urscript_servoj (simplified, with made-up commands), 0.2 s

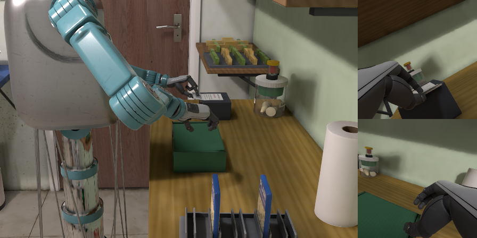R joints 40 53 -86 124 -16 -53 119, 392 -119 160, 26 50 -83, 97 -15 21, 44, tips 15 18 124, 21 76 125, 4 76 125. L joints 10 30 3 50 136 -49 -103, 497 393 93, 61 -44 -66, -70 10 -71, 0, tips 16 -40 123, 16 -56 126, 7 -44 66. Torso joints 547. Base. Camera 62 -1384 702, 19 91 -37, 98 -20 1
right: servoj([0.6918, 0.9273, -1.5095, 2.1599, -0.2771, -0.9254, 2.0854])
right: rq_move(139)
right: set_thumb([0.015, 0.018, 0.124])
right: set_index([0.021, 0.076, 0.125])
right: set_middle([0.004, 0.076, 0.125])
left: servoj([0.1707, 0.5218, 0.0583, 0.8698, 2.3716, -0.8626, -1.7987])
left: rq_move(255)
left: set_thumb([0.016, -0.040, 0.123])
left: set_index([0.016, -0.056, 0.126])
left: set_middle([0.007, -0.044, 0.066])
set_torso([0.547])
set_base([0.000, 0.000, 0.0000])

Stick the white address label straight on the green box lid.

right: servoj([0.6909, 0.9279, -1.5096, 2.1617, -0.2785, -0.9268, 2.0857])
right: rq_move(138)
right: set_thumb([0.015, 0.017, 0.124])
left: servoj([0.1324, 0.5519, 0.0423, 0.9704, 2.3726, -0.8051, -1.7371])
left: set_thumb([0.016, -0.046, 0.121])
left: set_index([0.018, -0.045, 0.122])
left: set_middle([0.007, -0.044, 0.065])
